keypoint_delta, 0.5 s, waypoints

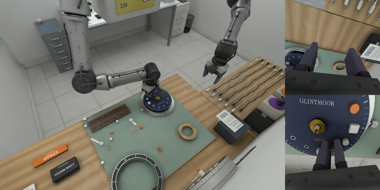R 57 687 584, 0 100 0, -66 0 -75, 12. L 384 565 604, 0 100 1, 63 0 -78, 60. Base. Camera 756, 1 77 64, 100 -2 0

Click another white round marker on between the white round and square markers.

R500508500493499491508499508 L501500501497500498499500499 B500500500
